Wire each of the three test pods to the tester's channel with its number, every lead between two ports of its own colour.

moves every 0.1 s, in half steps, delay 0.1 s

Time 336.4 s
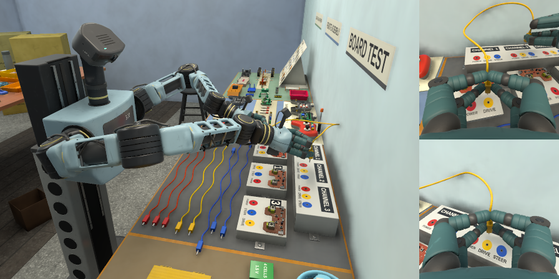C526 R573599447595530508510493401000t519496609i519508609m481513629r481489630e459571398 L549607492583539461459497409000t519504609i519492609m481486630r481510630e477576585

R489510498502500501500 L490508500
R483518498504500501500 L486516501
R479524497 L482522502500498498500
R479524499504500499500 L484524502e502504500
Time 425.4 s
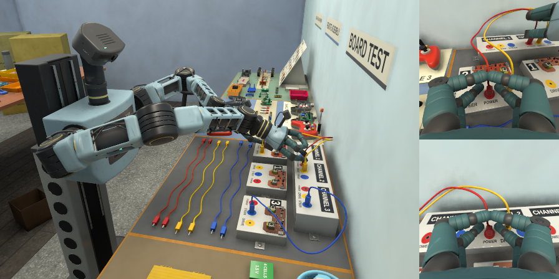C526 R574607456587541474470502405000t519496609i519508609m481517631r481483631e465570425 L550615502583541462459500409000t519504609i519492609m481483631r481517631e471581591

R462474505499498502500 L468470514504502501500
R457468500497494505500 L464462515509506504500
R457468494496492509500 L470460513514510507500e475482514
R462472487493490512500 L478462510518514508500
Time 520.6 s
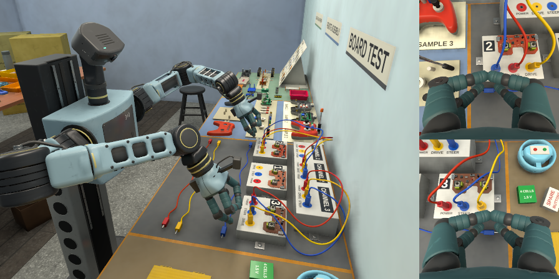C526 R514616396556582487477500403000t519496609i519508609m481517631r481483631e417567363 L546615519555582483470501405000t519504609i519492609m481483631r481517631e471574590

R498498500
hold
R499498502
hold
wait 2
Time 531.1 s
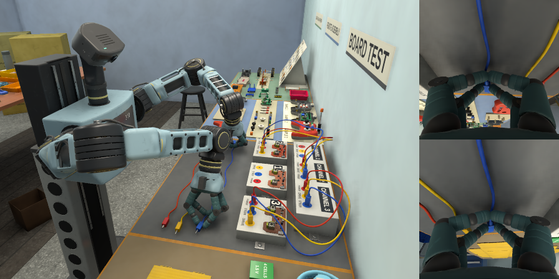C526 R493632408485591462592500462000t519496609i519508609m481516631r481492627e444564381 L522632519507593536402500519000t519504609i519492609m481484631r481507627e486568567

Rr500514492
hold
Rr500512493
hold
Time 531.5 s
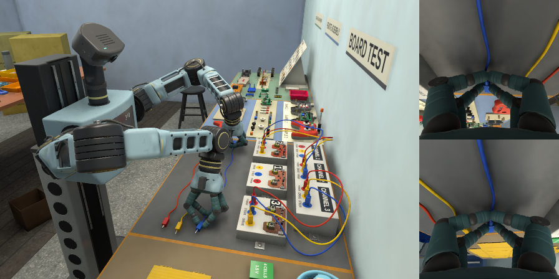C526 R493633408485591462592500462000t519496609i519508609m481515630r481493626e444564381 L522632519507593536402500519000t519504609i519492609m481484631r481507627e486568567

hold
R498488500 L498488499
R501472504501500498500 L499472496498500499500
R504448509505502495500 L504448491493498498500
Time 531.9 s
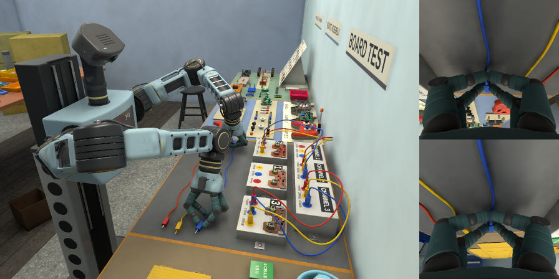C526 R493632408485591462592500462000t519496609i519508609m481516630r481493626e444563381 L522631519507593536402500519000t519504609i519492609m481484631r481507627e485567567

R510428514507508488500 L511432485488494495500
R519418520512514481500 L522420478479488491500
R526416523516518473500e480470503 L532416472472482488500
R531418525519522469500 L542416469466480486500
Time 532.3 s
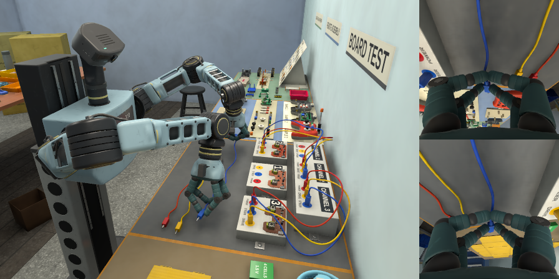C526 R495622410489593466591496458000t519496609i519508609m481516630r481493626e442560381 L524622516508595530401504516000t519504609i519492609m481484631r481507627e484565568

R533420525521524466500 L544418469463478484500e490480500
R533422527521524466500 L544422469463478484500
R531422525523524466500 L544422469463478484500
R531422525523522466500 L544424469463478484500
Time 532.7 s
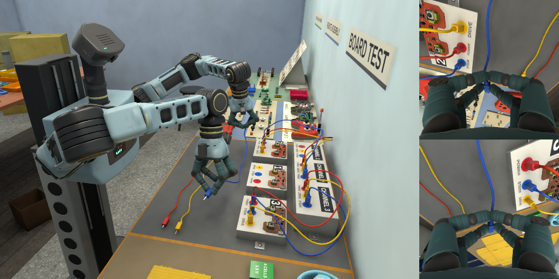C526 R501608415503598478582485445000t519496609i519508609m481516630r481493626e438556381 L532608511514598512401514502000t519504609i519492609m481484631r481507627e482562568

R531424525523522466500 L544424471463478484500
R531424525521524466500 L544424471463478482500
R529426526521524466500 L545424473463478482500
R531430525521524466500 L545430473463478482500
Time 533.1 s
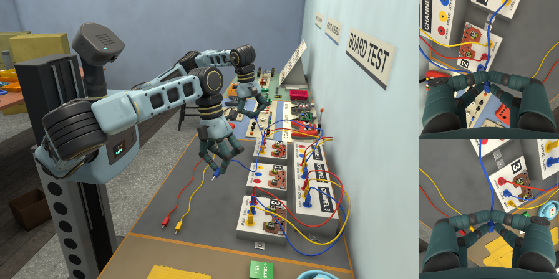C526 R508593420523597490568477431000t519496609i519508609m481516630r481493626e434553380 L541593504523597490404522482000t519504609i519492609m481484631r481507627e482560567

R533436525523522466500e486484503 L546436470461478483500
R535446525521522466500 L550446469461478483500
R535456525519522467500 L556456468461478483500
R537468524519520469500 L560468469463478482500
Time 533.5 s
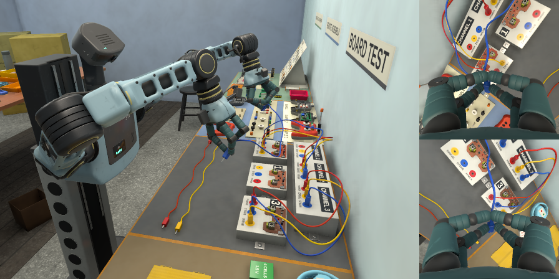C526 R513584424538592497555475420000t519496609i519508609m481516630r481493626e432551381 L549583499533591475409524467000t519504609i519492609m481484631r481507627e482560567

R539478524520520471500 L564480468463478482500
R543488523518518473500 L568492467461478483500e511514493
R543498523516518473500 L572500464461478483500
R543506527516518472500 L572508464461478483500
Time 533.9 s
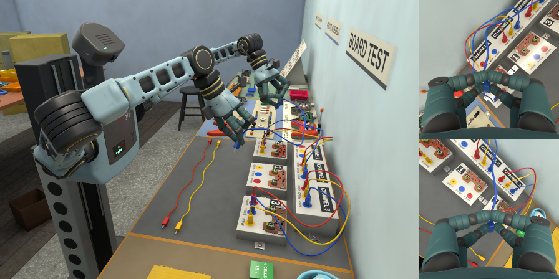C526 R522579429555583501539476411000t519496609i519508609m481516630r481493626e433550382 L562579493547578459418523448000t519504609i519492609m481484631r481507627e484562565

R542512529516518472500 L569514463461478483500
R539520534517520469500 L559520461461478483500
R536526539519522469500 L550524459463478482500
R532532546521522466500 L533528457465478484500
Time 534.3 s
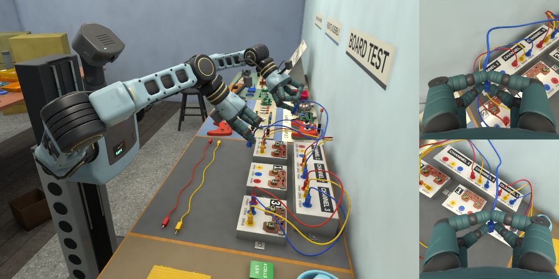C526 R530581434569573502524480405000t519496609i519508609m481516630r481493626e435551383 L574581486560563450428516433000t519504609i519492609m481484631r481507627e486566563

R527536551521522466500 L520530456468480485500
R520540557523522466500 L506532457472484488500
R515546560523522466500 L496536458475486490500
R513554561523522466500e543504543 L492540459477488489500
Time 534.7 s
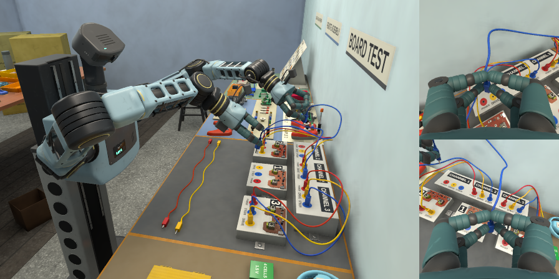C526 R535587443582558499507489401000t519496609i519508609m481516630r481493626e439551387 L578585479570548448437508423000t519504609i519492609m481484631r481507627e488568563

R513562561521522466500 L490546457477488491500
R513570552516516473500 L493552463482492492500
R512574542510510483500 L494554468488494495500e513528487
R509566527506504490500 L499548480e511522487
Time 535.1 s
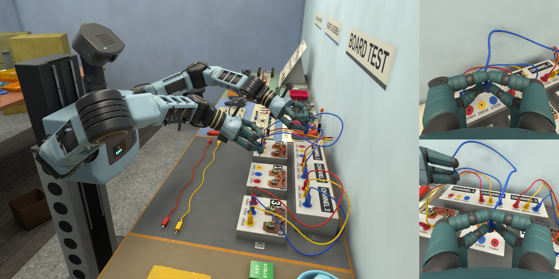C526 R538598452590543495494499400000t519496609i519508609m481516630r481493626e448554395 L578593472576538447442502418000t519504609i519492609m481484631r481507627e489572562

R506550515503502495500 L499536486
R502528508
L497508497
hold
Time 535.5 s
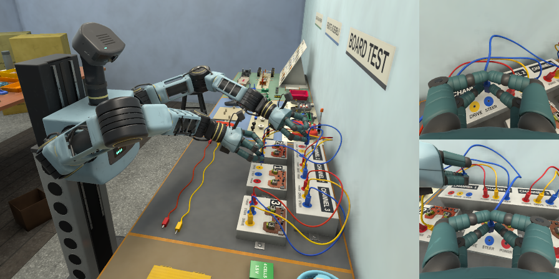C526 R539606455591540494493501400000t519496609i519508609m481516630r481493626e452557397 L578599470577537447443501418000t519504609i519492609m481484631r481507627e490574561

hold
hold
R498498499
hold
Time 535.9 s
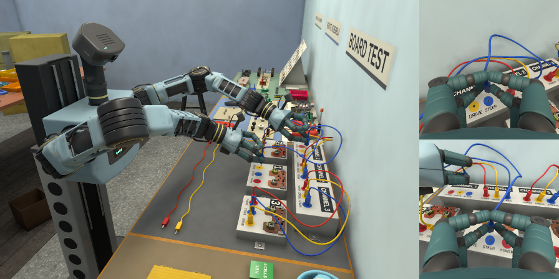C526 R539606456591541494493501400000t519496609i519508609m481516630r481493626e452557397 L578599469577537447443501418000t519504609i519492609m481484631r481507627e490574560

R497498497
hold
hold
hold
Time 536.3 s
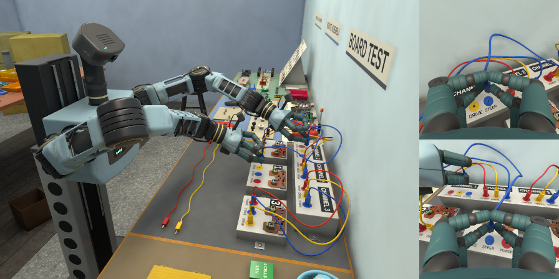C526 R539606455591541494493501400000t519496609i519508609m481516630r481493626e452557397 L578599469577537447443501418000t519504609i519492609m481484631r481507627e490574560

hold
R492506502498500500500 L494506501
R489514505496500499500 L488512503503498497500
R485522508492500500500 L485520506505498497500
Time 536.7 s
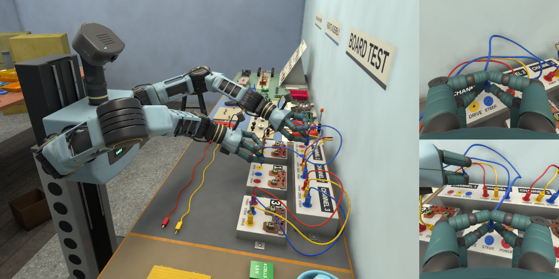C526 R539607455591541494493501400000t519496609i519508609m481516630r481493626e452557397 L577600470577537448443501418000t519504609i519492609m481484631r481507627e490575561

R483526508492500500500 L485524506507498496500
R487524507494500499500 L489524505
R493520504496502499500 L494520501504500499500
R499516502 L498514499
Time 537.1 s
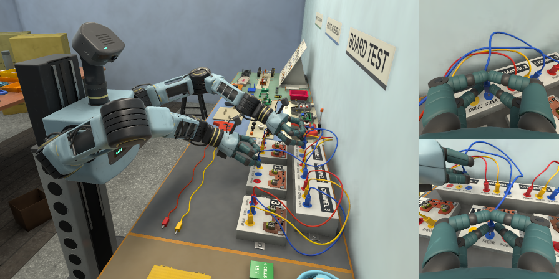C526 R537611457591540492493497400000t519496609i519508609m481516630r481493626e454558399 L576604471578537450444505417000t519504609i519492609m481484631r481507627e490576562

R502512500 L501512496502500500500
R504512499 L501512496
R503512497 L501512496
R501512498 L500512498
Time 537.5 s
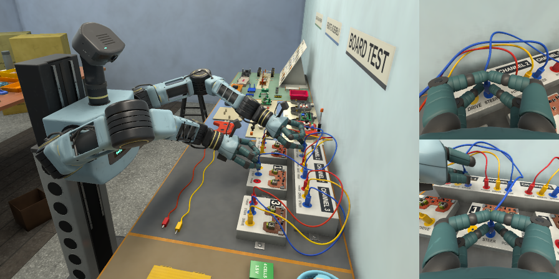C526 R537613457591540491492496400000t519496609i519508609m481516630r481493626e455559400 L576606470578537450444506417000t519504609i519492609m481484631r481507627e491577561

R500512498 L500512498
hold
R500506500
R500504500
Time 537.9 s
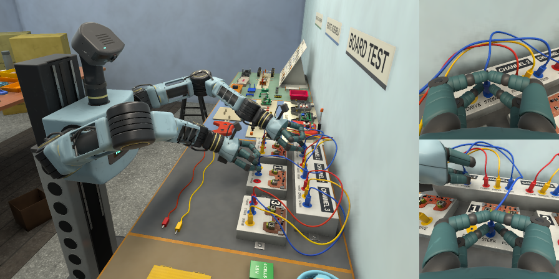C526 R538615457591540491492496400000t519496609i519508609m481516630r481494625e456561400 L576608470578537450444506417000t519504609i519492609m481484631r481507627e491579561

hold
hold
hold
hold
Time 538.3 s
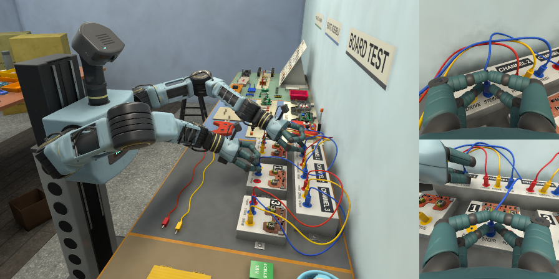C526 R538616457591540491492496400000t519496609i519508609m481516630r481494625e456561400 L576608470578537450444506417000t519504609i519492609m481484631r481507627e491579561

L498502500
R500504500 L498504500
R500506498 L498508500
R500508498
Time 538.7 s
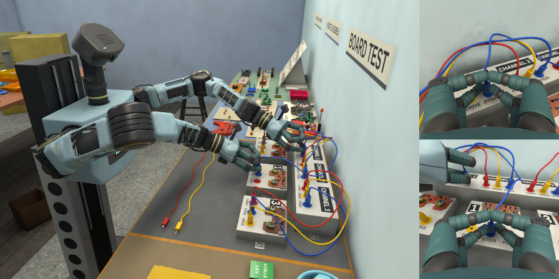C526 R538616457591540491492496400000t519496609i519508609m481516630r481494625e456561400 L576609470578537450444506417000t519504609i519492609m481484631r481507627e491579561

hold
hold
hold
hold
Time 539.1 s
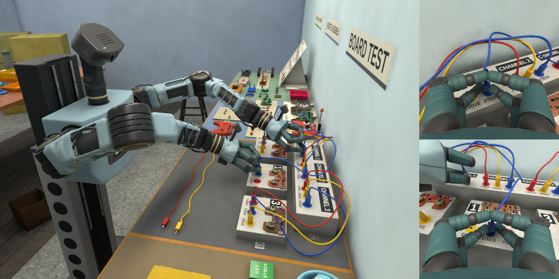C526 R538616456591540491492496400000t519496609i519508609m481516631r481494625e456561400 L576609470578537450444506417000t519504609i519492609m481484631r481506627e491579561

Lm500497500r500508500
Lm500496500r500507499
Lm500495500
Lm500497500r500508500
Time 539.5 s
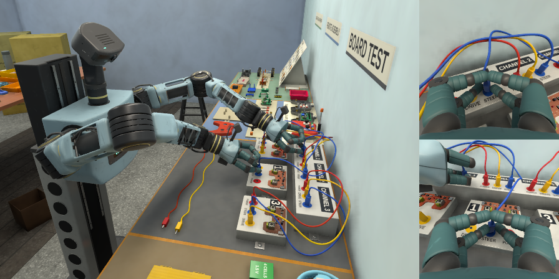C526 R538617456591540491492496400000t519496609i519508609m481516631r481494625e456561400 L576610470578538450444506417000t519504609i519492609m481481631r481511626e491579561

Lm500501500r500507503
Lr500504503
Lr500501503
Lr500500503
Lr500501502
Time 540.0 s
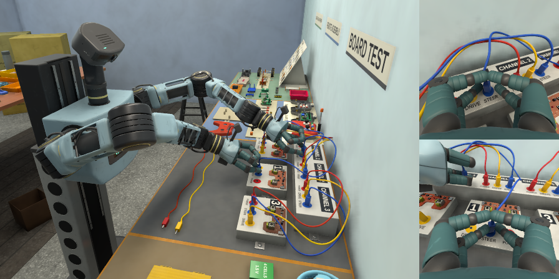C526 R538617456591540491492496400000t519496609i519508609m481516631r481494625e456561400 L576610470578537450444506417000t519504609i519492609m481481631r481517629e491579561

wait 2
Rm500503500r500491501
Rm500504500
R500500500m500505500r500492500
Rm500503500r500490501
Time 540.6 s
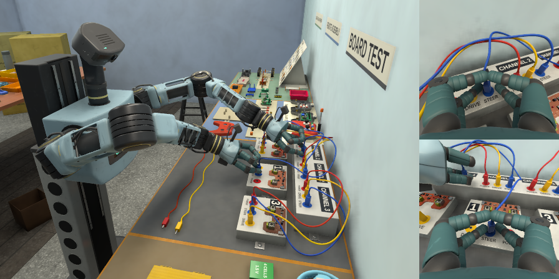C526 R538617456591540491492496400000t519496609i519508609m481520631r481487625e456561400 L576610470578538450444506417000t519504609i519492609m481481631r481518631e491579561

Rm500499500r500493503
Rr500498503
Rr500502502
Rr500502502
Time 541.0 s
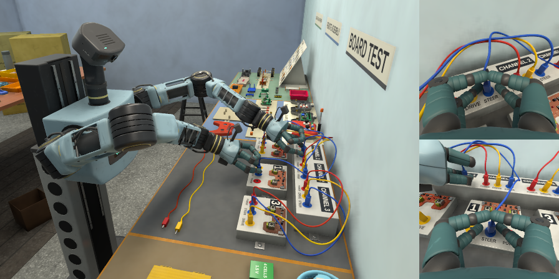C526 R538617457591540491492496400000t519496609i519508609m481519631r481482628e456561400 L576610470578537450444506417000t519504609i519492609m481481631r481518631e491579561

Rr500500503
hold
Rr500499502
Rr500499501
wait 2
R498490499 L500490500499500502500
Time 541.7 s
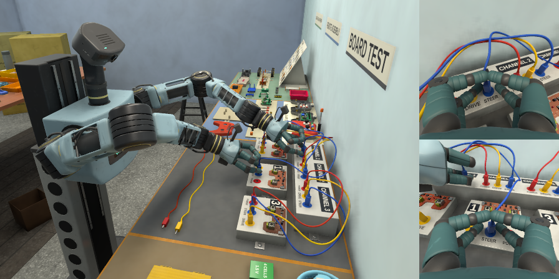C526 R538617457591540491492496400000t519496609i519508609m481519631r481482631e456561400 L576610470578538450444506417000t519504609i519492609m481481631r481518631e491579561

R500482498 L504480501498500507500
R499474496 L506472501496502509500
R499474496e489484498 L508472500496502509500e497472488
R499480496 L504478499
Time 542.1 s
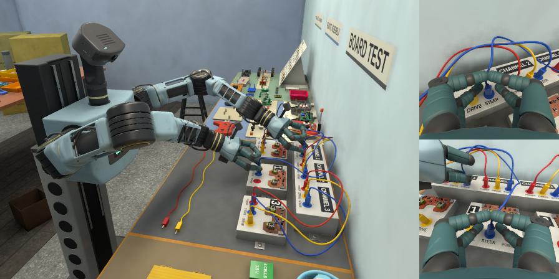C526 R538613456591540491492496400000t519496609i519508609m481519631r481482631e455559400 L577606470576540449443502418000t519504609i519492609m481481631r481518631e491576560

hold
hold
hold
Lm500508500r500492501
L498498500m500510499r500491499
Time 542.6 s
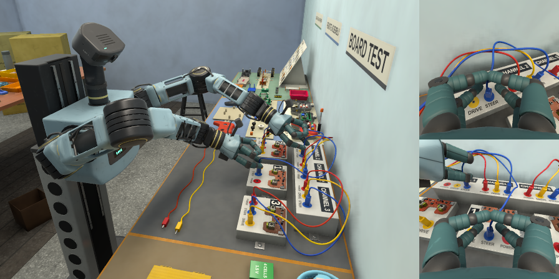C526 R538612456591540491492496400000t519496609i519508609m481519631r481482631e454558400 L578605470575541448443501418000t519504609i519492609m481482631r481518631e491574560

Lm500511498r500490499
Lm500509498r500491498
hold
Lm500508498r500492498
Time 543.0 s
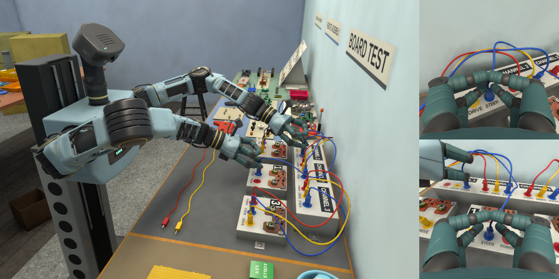C526 R538612456591540491492496400000t519496609i519508609m481519631r481482631e454558400 L578605470575541448443501418000t519504609i519492609m481491630r481509631e491574560

Lm500511496r500489496
Lm500514494r500487494
Lm500515493r500485493
hold
Lm500513493r500486492
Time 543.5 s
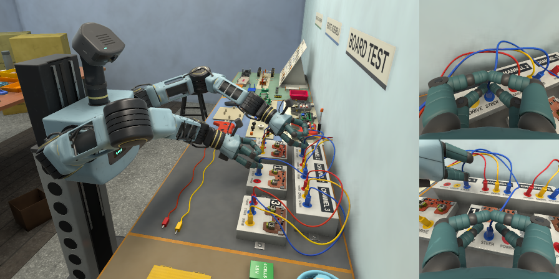C526 R538612456591540491492496400000t519496609i519508609m481519631r481482631e454558400 L578605470575540448443501418000t519504609i519492609m481495630r481506630e491574560

hold
hold
Rm500495501r500504500
Rm500491500r500510499
